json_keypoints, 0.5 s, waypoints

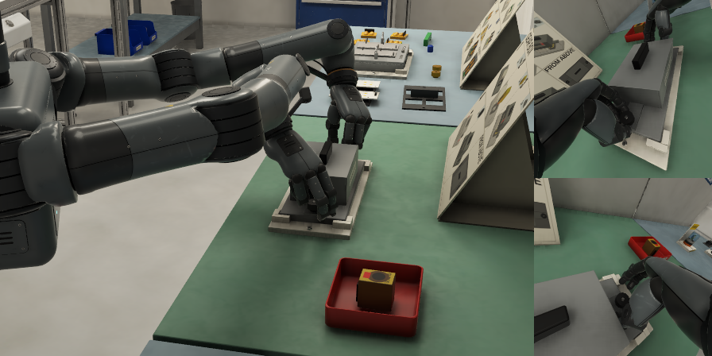R 565 54 45, 24 6 -97, 25 -97 0, 59, tips 14 10 124, 27 85 125, 6 86 125, -13 41 66. L 669 281 44, -23 -9 -97, -33 94 0, 14, tips 14 -30 122, 25 -67 125, 6 -54 121, -14 -43 56. Base. Camera 236 -1214 666, 17 90 -40, 98 -19 -1
{"right": {"points": [535.6, 46.3, 161.7, 554.6, 92.1, 45.4, 574.4, 15.4, 45.4], "thumb": [13.9, 10.0, 124.1], "index": [27.0, 85.2, 125.1], "middle": [5.6, 86.0, 124.8], "ring": [-13.1, 40.5, 66.3]}, "left": {"points": [696.3, 291.2, 160.1, 663.3, 297.1, 43.6, 674.7, 264.9, 43.8], "thumb": [14.3, -30.2, 122.4], "index": [25.4, -67.4, 125.0], "middle": [5.6, -54.4, 120.6], "ring": [-13.6, -42.7, 56.1]}, "base": [0.0, 0.0, 0.000]}

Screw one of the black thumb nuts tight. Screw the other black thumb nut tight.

{"right": {"points": [529.9, 35.9, 215.9, 536.0, 86.9, 97.9, 571.4, 0.7, 99.3], "thumb": [17.9, 1.0, 122.8], "index": [27.2, 90.3, 124.3], "middle": [5.6, 90.1, 124.3], "ring": [-13.2, 40.6, 66.6]}, "left": {"points": [692.0, 299.5, 209.6, 649.6, 327.7, 93.0, 687.0, 251.7, 91.8], "thumb": [16.3, -6.3, 123.4], "index": [28.0, -90.6, 124.5], "middle": [5.6, -91.5, 123.7], "ring": [-13.4, -39.9, 64.6]}, "base": [-0.1, 0.0, -0.001]}
